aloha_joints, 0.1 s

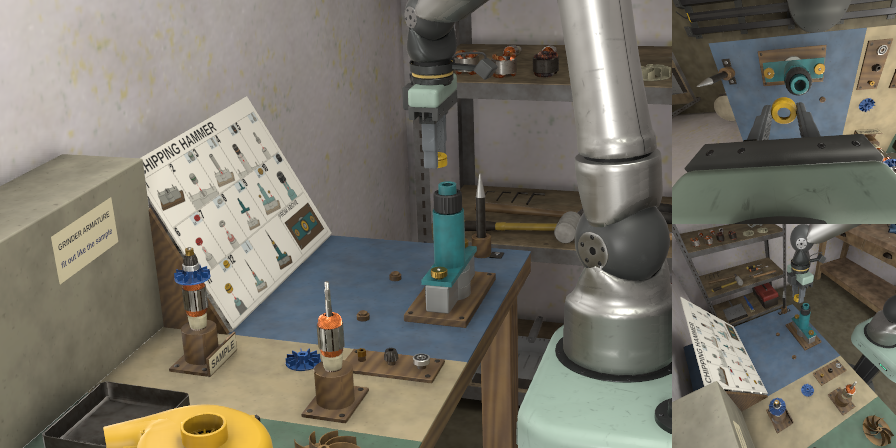R joints 33 5 -6 113 1 62 -39, 362 -254 233, 1 0 -100, -1 100 0, 35. Torso joints 516. Camera -136 1357 757, 36 -86 -35, -93 -36 -7
[0.575, 0.093, -0.099, 1.966, 0.011, 1.075, -0.684, 0.32, 0.516]

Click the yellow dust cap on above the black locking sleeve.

[0.563, 0.019, -0.094, 2.055, 0.002, 1.065, -0.662, 0.23, 0.516]
